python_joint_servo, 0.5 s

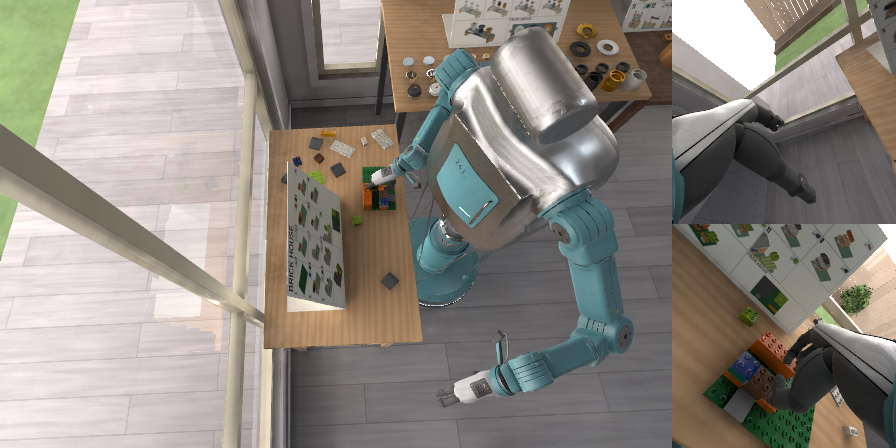R joints -34 24 -23 125 -30 -63 66, 229 -237 62, 0 1 -100, 92 -40 0, 12, tips 18 27 106, 18 65 107, 7 44 65. L joints -7 51 22 120 51 -78 10, 400 439 282, 0 0 -100, -100 0 0, 96, tips 15 12 123, 21 -106 124, 4 -106 125. Torso joints 402. Base. Camera 648 279 1332, -15 -34 -93, -89 45 -2
right.servo_j([-0.586, 0.420, -0.397, 2.189, -0.518, -1.102, 1.147])
right.gripper.move(0.012)
right.move_thumb(0.018, 0.027, 0.106)
right.move_index(0.018, 0.065, 0.107)
right.move_middle(0.007, 0.044, 0.065)
left.servo_j([-0.120, 0.885, 0.384, 2.089, 0.893, -1.358, 0.181])
left.gripper.move(0.096)
left.move_thumb(0.015, 0.012, 0.123)
left.move_index(0.021, -0.106, 0.124)
left.move_middle(0.004, -0.106, 0.125)
torso.move(0.402)
base.move(0.000, 0.000, 0.000)

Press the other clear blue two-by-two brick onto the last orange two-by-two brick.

right.servo_j([-0.441, 0.758, -0.217, 2.083, -0.033, -0.945, 1.024])
right.gripper.move(0.013)
right.move_thumb(0.017, 0.027, 0.106)
right.move_index(0.017, 0.066, 0.107)
right.move_middle(0.006, 0.044, 0.074)
left.servo_j([-0.121, 0.883, 0.382, 2.086, 0.891, -1.355, 0.179])
torso.move(0.403)
